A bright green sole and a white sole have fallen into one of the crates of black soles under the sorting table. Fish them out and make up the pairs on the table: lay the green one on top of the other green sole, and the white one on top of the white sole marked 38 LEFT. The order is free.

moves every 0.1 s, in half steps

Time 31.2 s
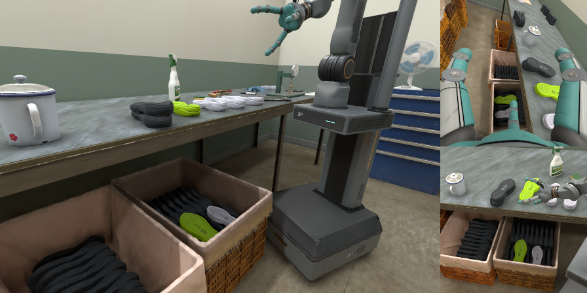C519 R541465455424541449451516586142t500418647i571541647m429541647e642395523

hold
R500504500
R500518500e500518500
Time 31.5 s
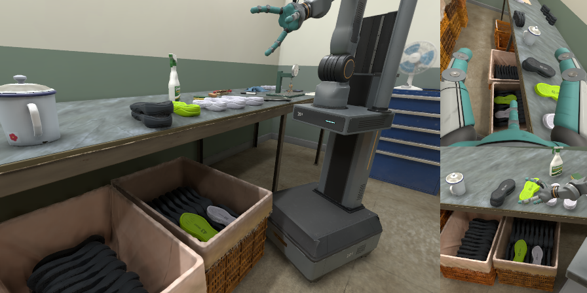C519 R541465455424541449451516586142t500418647i571541647m429541647e642395523

R498536500e500536500
R498554500e498552498
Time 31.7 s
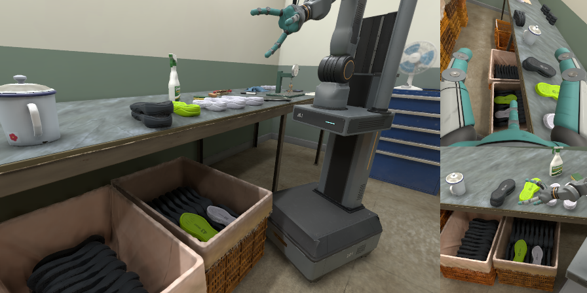C519 R541467454424541449451516586142t500418647i571541647m429541647e642397523

R498566500e494556496
R500566500e494558496
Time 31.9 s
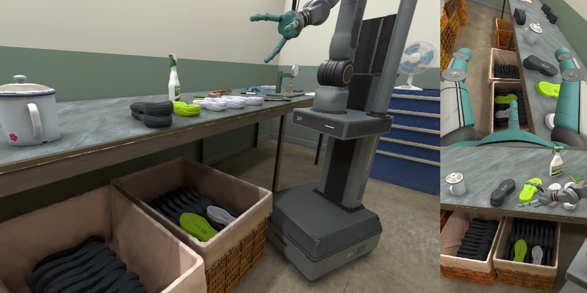C519 R541472454424541449451516586142t500418647i571541647m429541647e641402523

R500562500e498558498
R500558502e500558500
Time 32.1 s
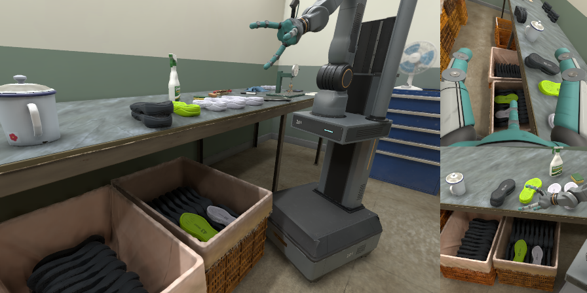C519 R541476454424541449451516586142t500418647i571541647m429541647e641406522

R498554502e502558502
R498544502e508558505
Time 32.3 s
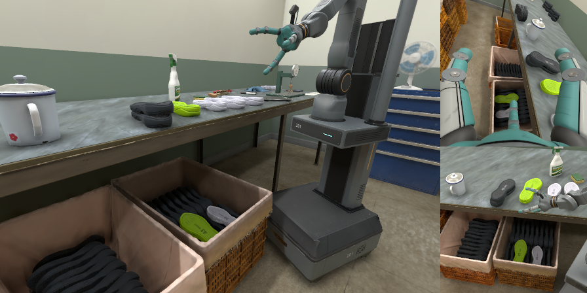C519 R541482455424541449451516586142t500418647i571541647m429541647e641411522

Re508542505
R500512500
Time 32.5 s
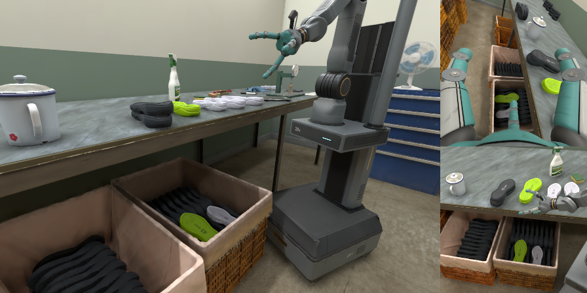C519 R541485455424541449451516586142t500418647i571541647m429541647e642415523

hold
hold
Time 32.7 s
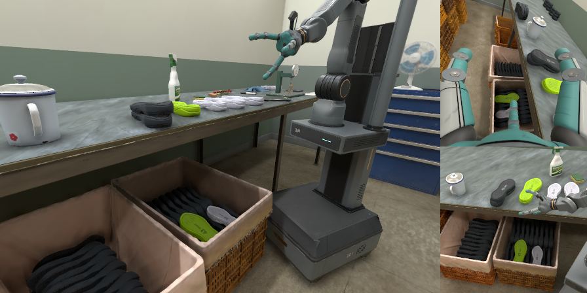C519 R541485455424541449451516586142t500418647i571541647m429541647e642416523

hold
R494518500504500496500
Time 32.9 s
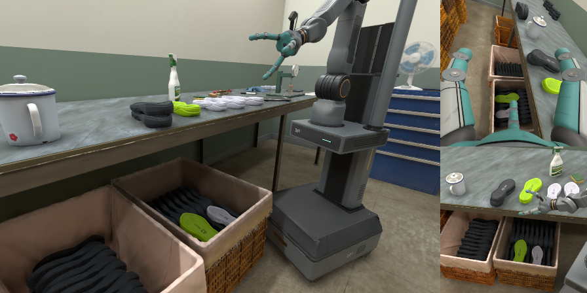C519 R541485455424541449451516586142t500418647i571541647m429541647e642416523

R488538501509500489500
R478570503517502481500
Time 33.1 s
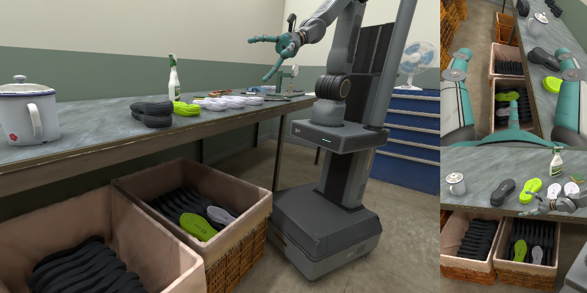C519 R540489455426545450452515586142t500418647i571541647m429541647e641416522

R472598504522502476500
R468622506526502474500
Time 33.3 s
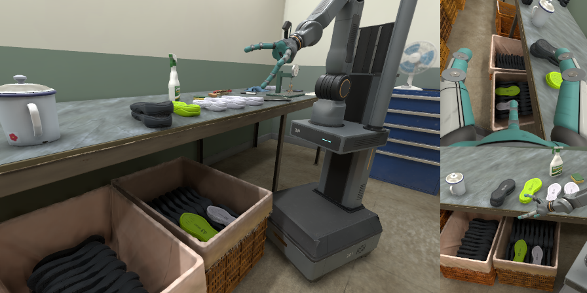C519 R538497455428552454453513587142t500418647i571541647m429541647e636415519

R464638508526500474500
R465644510524500476500
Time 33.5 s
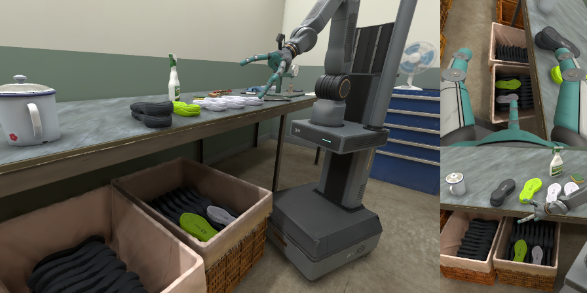C519 R535508456432560458454510588142t500418647i571541647m429541647e628415514

R465648510521500481500
R465648510519500485500
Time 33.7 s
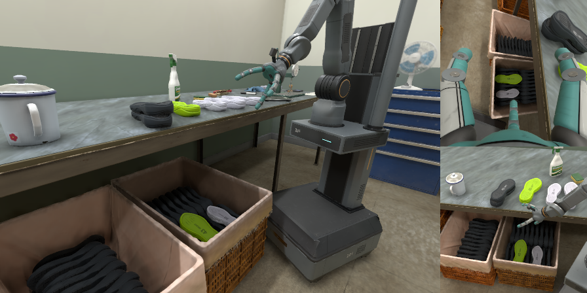C519 R532520456436566461454507589142t500418647i571541647m429541647e618417508

R465650512517498489500
R467650514516498493500
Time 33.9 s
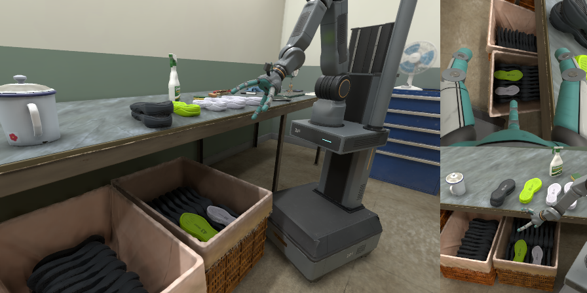C519 R529531457438570464454504589142t500418647i571541647m429541647e607420502

R469650516512498495500
R471650518510500499500
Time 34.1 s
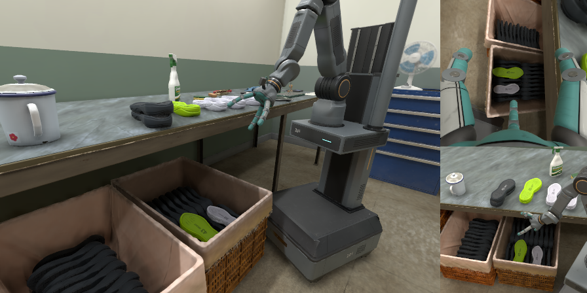C519 R527543459439572466453502588142t500418647i571541647m429541647e596425496

R473650520510500501500
R475652522510500501500
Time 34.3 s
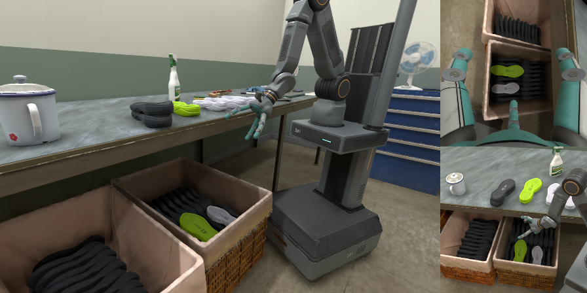C519 R525552460439572468454500589142t500418647i571541647m429541647e584432491

R476650524510500501500
R478650528510500501500
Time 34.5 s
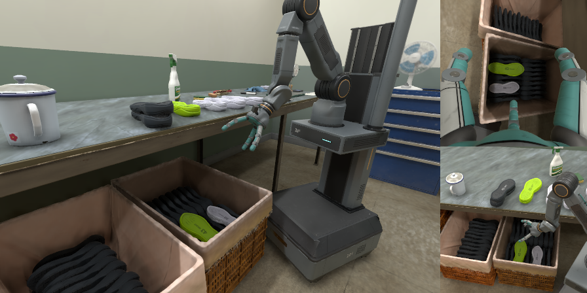C519 R523567462439573470454497588142t500418647i571541647m429541647e574441487

R478650528510500501500
R478650532512502499500
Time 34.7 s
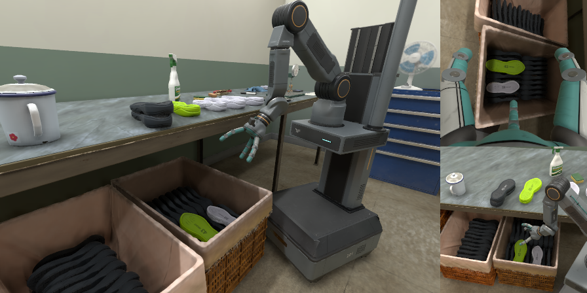C519 R521579464439574472453494588142t500418647i571541647m429541647e564451483

R476648534514504497500
R477646540516504493500
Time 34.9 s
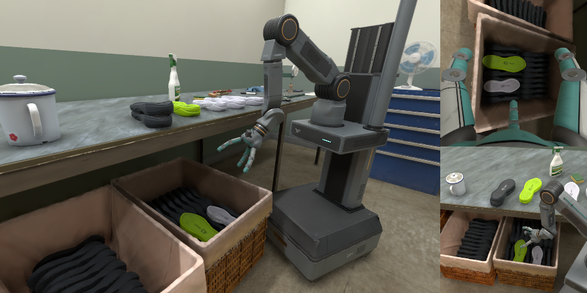C519 R519591467439576476454492589142t500418647i571541647m429541647e556462481

R477644542517506491500
R477644546519508485500
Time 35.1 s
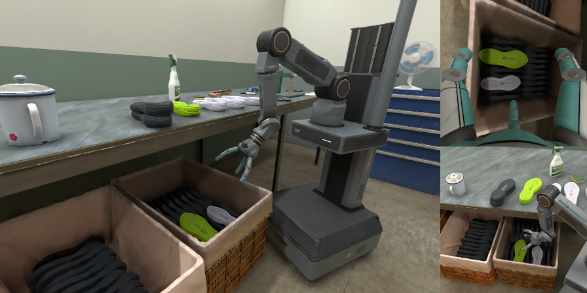C519 R517600469440577479455489589142t500418647i571541647m429541647e551473481

R477644546523508482500
R479642546524510476500
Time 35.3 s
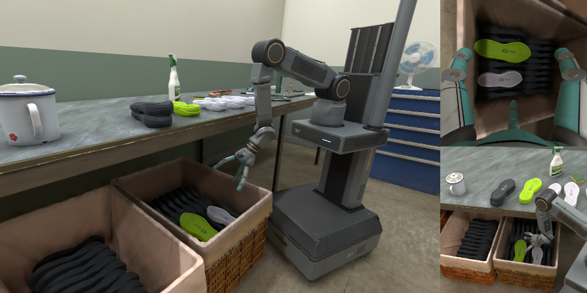C519 R515614474445582487457485589142t500418647i571541647m429541647e547482481

R481642547524510472500
R487642547524510468500
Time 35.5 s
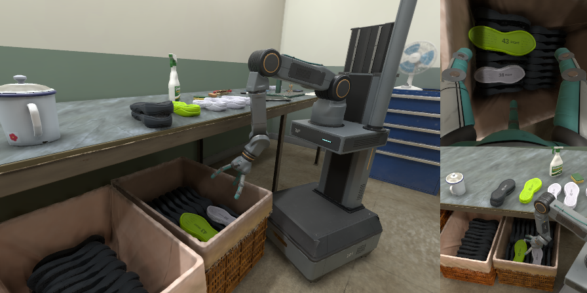C519 R514623477449586492458483589142t500418647i571541647m429541647e544490481

R491642545524510466500
R497638540522508466500
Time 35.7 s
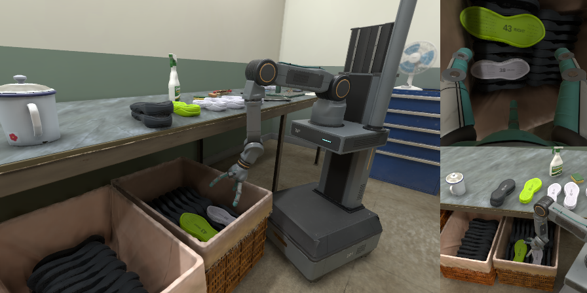C519 R513637482459591501459481589142t500418647i571541647m429541647e542499482

R498630536520508467500
R502608528512506471500
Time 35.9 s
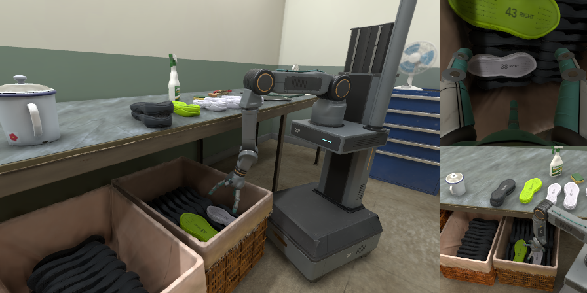C519 R513648485467594507459479589142t500418647i571541647m429541647e540508483

R503584520506504478500
R503550510503502486500
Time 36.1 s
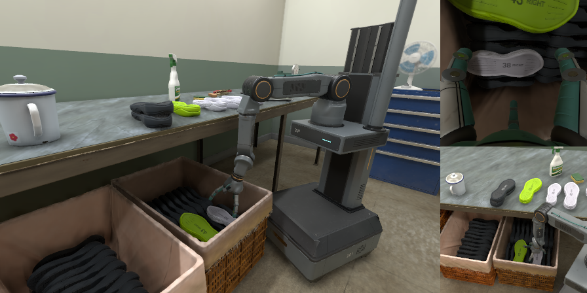C519 R514654486473596509459481589142t500418647i571541647m429541647e540515484

R502526504
hold
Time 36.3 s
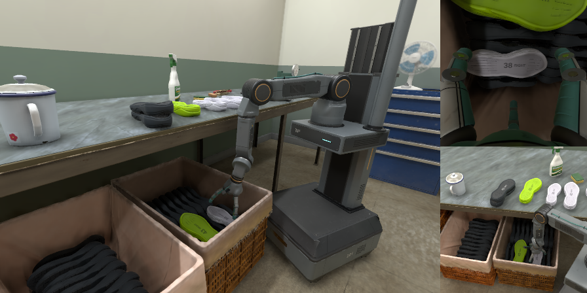C519 R514656487475596509459481589142t500418647i571541647m429541647e540518485

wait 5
R500496502
hold
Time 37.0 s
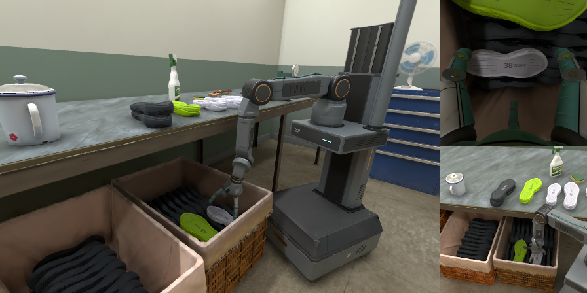C519 R514657487475596509459481589142t500418647i571541647m429541647e540518485

hold
hold
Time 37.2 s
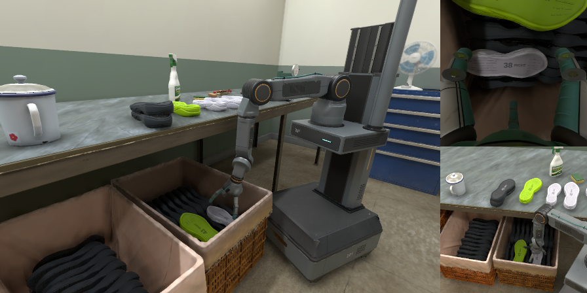C519 R514657487475596509459481589142t500418647i571541647m429541647e540518485

R500516502
R500538502498500502500
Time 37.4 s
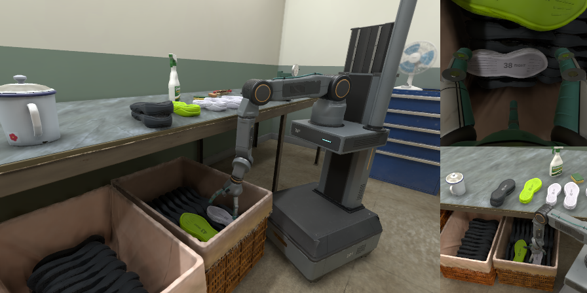C519 R514658487475596509459481589142t500418647i571541647m429541647e540518485

R500570504496500502500
R498590506494498502500
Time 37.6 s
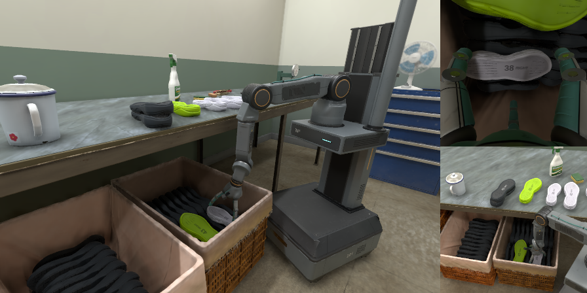C519 R514663487475596508459482589142t500418647i571541647m429541647e540523485

R498596506
R498590504
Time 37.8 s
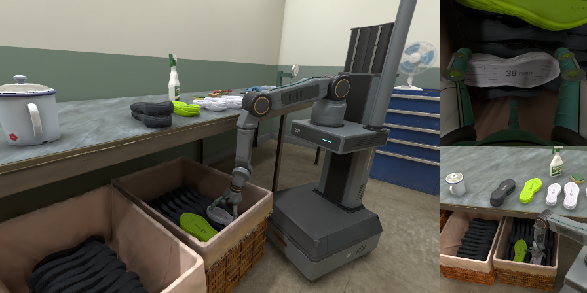C519 R514671488475596507458483589142t500418647i571541647m429541647e540531487

R500576502498500502500
R500562500
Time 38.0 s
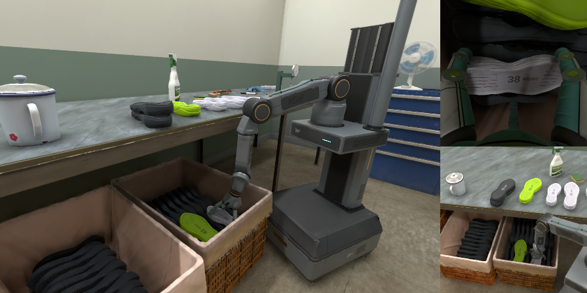C519 R514677488474596507458483589142t500418647i571541647m429541647e542538488

R500540500
R500522500
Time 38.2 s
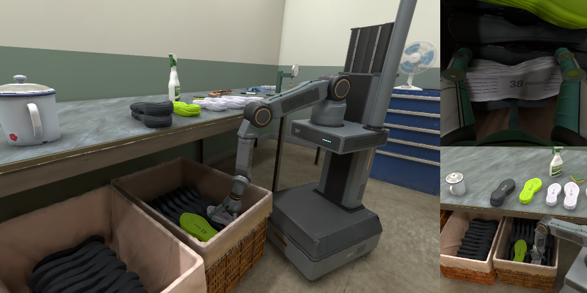C519 R514681488474596507458483589142t500418647i571541647m429541647e543542488

hold
Rt500505500i496498500m504498500
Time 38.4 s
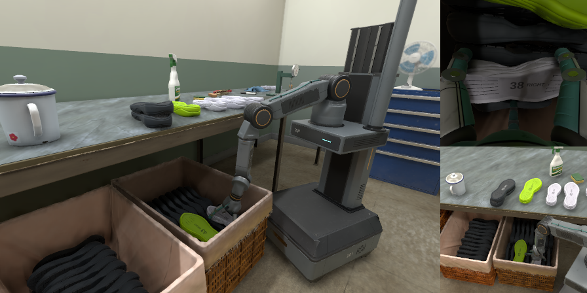C519 R514681488474596506458483589142t500418647i571541647m429541647e543543488

hold
Ri496498500m504498500
Rt500503500i497498500m503498500
Rt500503500i496498500m504498500
Rt500503500
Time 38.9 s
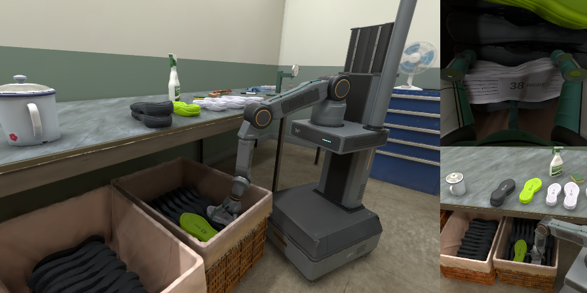C519 R514681488474596506458483589133t500425647i564537647m436537647e543544488

Rt500503500i497498500m503498500
Rt500503500i497498500m503498500
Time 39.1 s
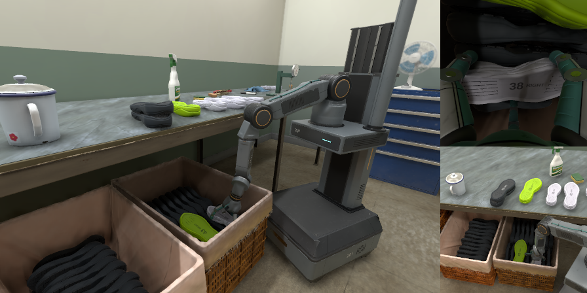C519 R514681488474596506458483589129t500427647i563536647m438536647e543543488

Rt500503500i497498500m503498500
Rt500503500i497498500m503498500
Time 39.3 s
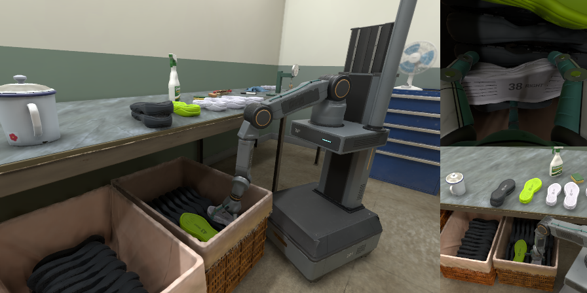C519 R514681488474596506458483589124t500429647i561535647m440535647e543543488

Rt500503500i497498500m503498500
Rt500503500i497498500m503498500
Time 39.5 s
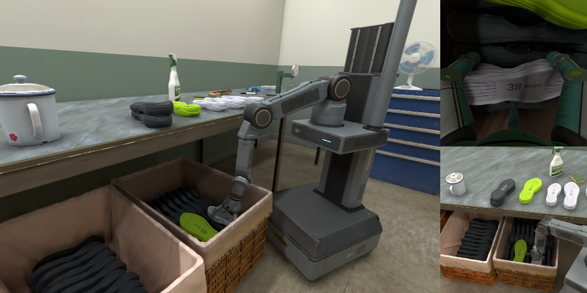C519 R514681488474596506458483589120t500431647i559534647m441534647e543543488

Rt500498500i496498500m503498500
Rm503498500
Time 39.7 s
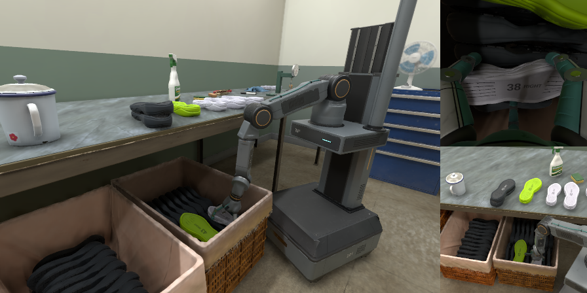C519 R514681488474596506458483589118t500432647i558533647m442533647e543543488

Ri496499500m499501500
Ri496499500
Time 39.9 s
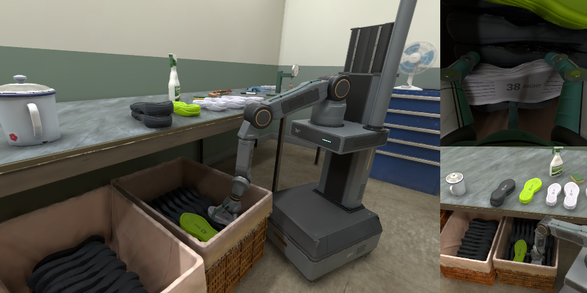C519 R514681488474596506458483589118t500430647i557532647m443532647e543543488

Ri496498500
Ri496498500
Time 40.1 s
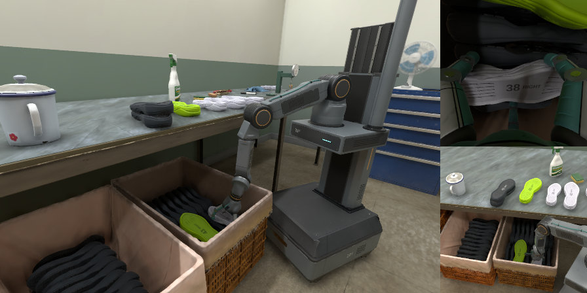C519 R514681488474596506458483589119t500429647i556531647m441533647e543543488

Ri495498500m500501500
Ri499501500
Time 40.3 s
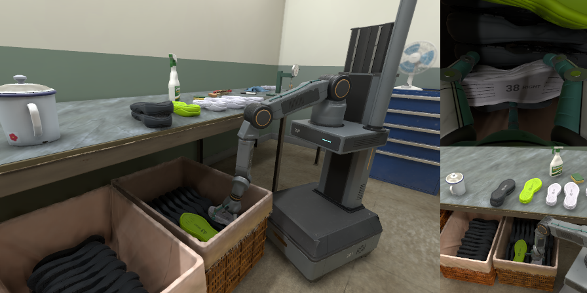C519 R514681488474596506458483589119t500429647i555531647m440534647e543543488

Rt500507500i494497501m506497501
Rt500514501i486493501m515492502
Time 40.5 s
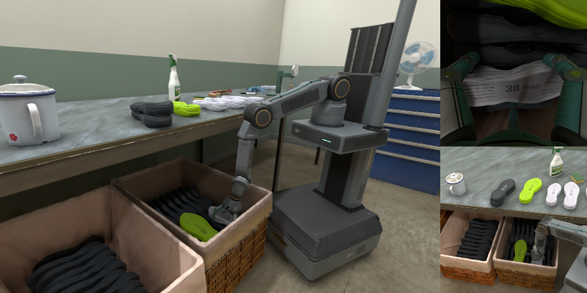C519 R514681488474596506458483589119t500429647i554531646m440534647e543543488

Rt500520501i477488499m524487501
Rt500516500i476488498m525487500
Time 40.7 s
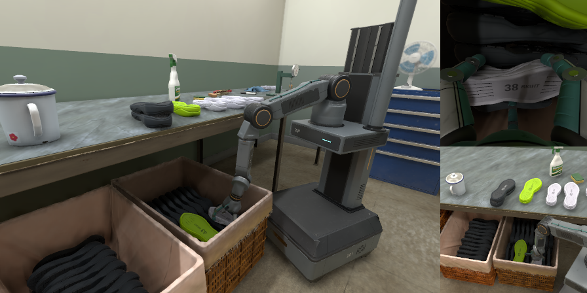C519 R514681488474596506458483589105t500442648i553526647m442529647e543543488

hold
hold
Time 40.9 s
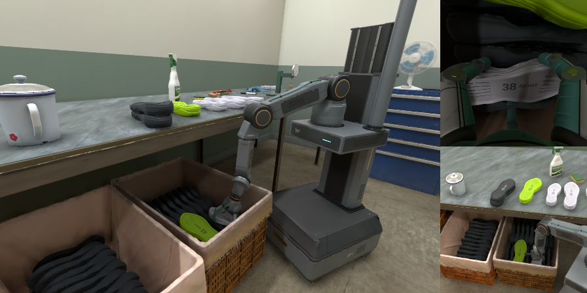C519 R514681488474596506458483589099t500448648i552523647m442527647e543544488

Ri478494499
hold
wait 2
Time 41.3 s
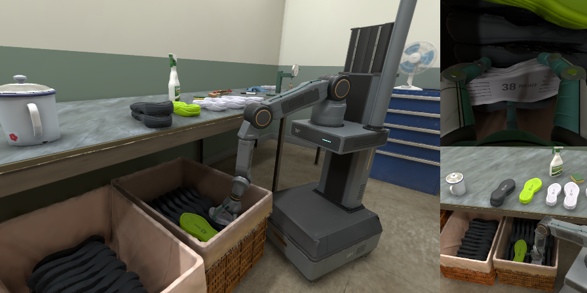C519 R514681488474596506458483589098t500449647i551522647m442526647e543544488

R500482502
R498464502
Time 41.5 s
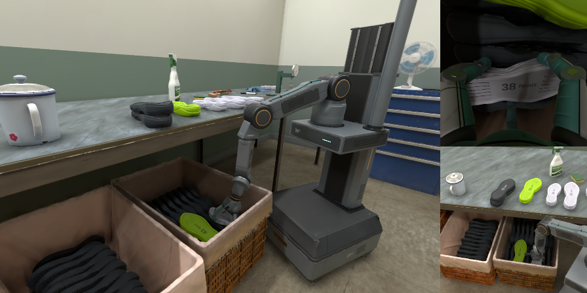C519 R514681488474596506458483589098t500449647i551522647m442526647e543543488

R494440504
R494420506502500504500
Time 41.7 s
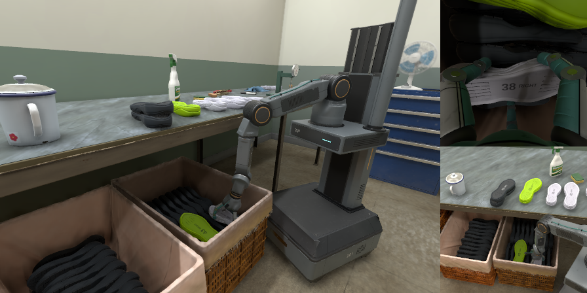C519 R513677488474596506458483589098t500449647i551522647m442526647e542539488

R488398507505496512500
R484384505505494518500
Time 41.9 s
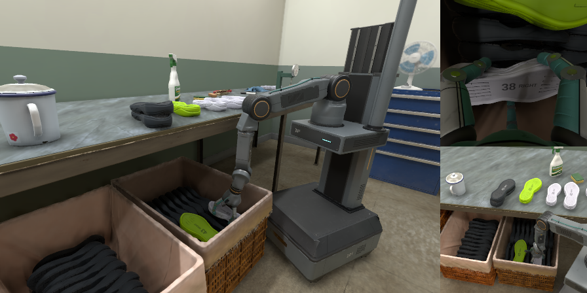C519 R512670489472596507458481589098t500449647i551522647m442526647e541532488

R478380503505490522500
R478384501504490524500
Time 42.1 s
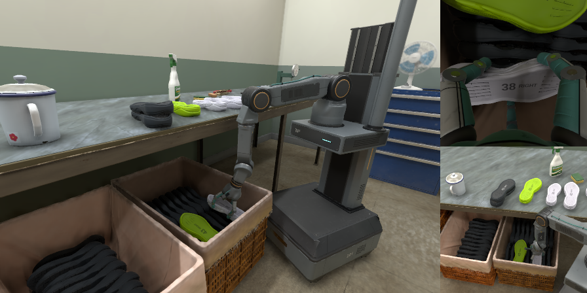C519 R511661489466594508457477588098t500449647i551522647m442526647e539524487

R482404501501490520500
R486426501499492516500
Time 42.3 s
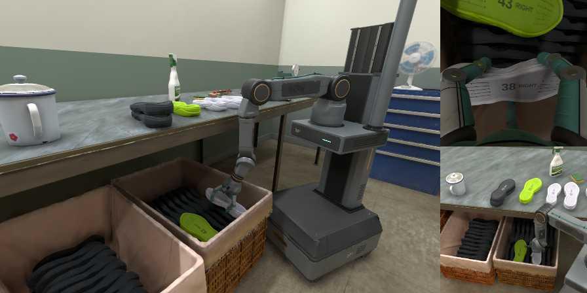C519 R509652489460591507456474586098t500449647i551522647m442526647e539517486

R492454501499494510500
R496474500
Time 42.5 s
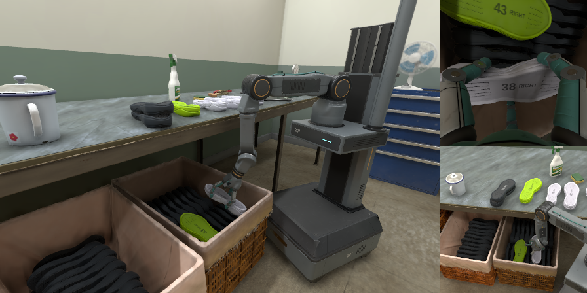C519 R508648489457590506456473585098t500449647i551522647m442526647e539513487

hold
hold
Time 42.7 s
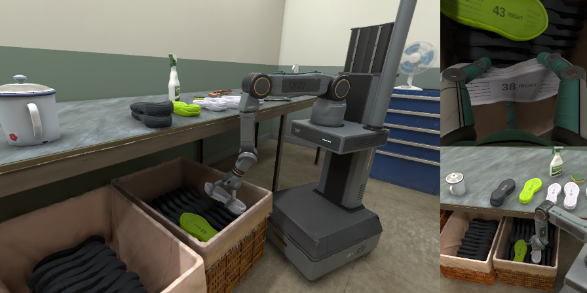C519 R508647489456590506455473585098t500449647i551522647m442526647e539512487

R500498500
hold
R500496500
R496480500500498506500
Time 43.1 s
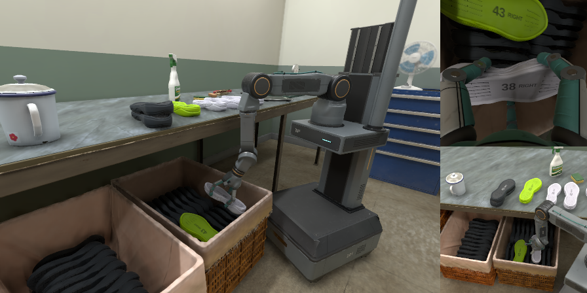C519 R507647489456590506455473585098t500449647i551522647m442526647e539512487

R492460499499494510500
R488430495495490518500
